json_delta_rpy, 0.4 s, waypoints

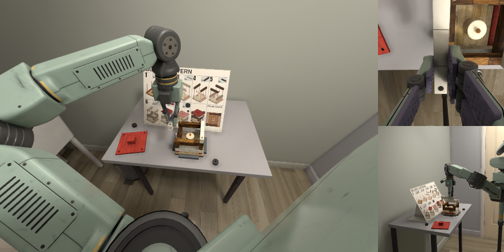R 579 -169 998, 0 0 -100, -60 -80 0, 15. Base. Head -30 45. Camera 226 -41 1330, 61 -35 -71, -50 -87 0

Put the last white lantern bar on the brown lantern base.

{"arm": {"position": {"x": -11.6, "y": -13.2, "z": -2.9}, "rotation": {"roll": -0.3, "pitch": 0.2, "yaw": 0.0}, "grip": 0.08}, "base": {"forward": 0.1, "left": 0.5, "turn_left": 0.0}, "head": {"pan": 0.1, "tilt": 0.0}}
